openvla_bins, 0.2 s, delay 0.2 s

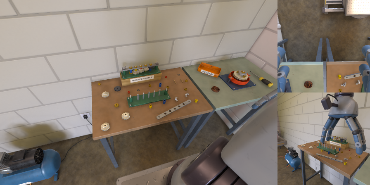R 570 56 549, 0 68 74, -97 19 -18, 126, tips 18 -74 147, 18 74 147, -18 74 147, -18 -74 147. Base. Head -15 48. Camera 724, 0 -68 -74

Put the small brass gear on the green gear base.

86 123 140 128 143 145 217 128 134 128 128 122 128 128 122 128 128 134 128 128 128 128 128 128
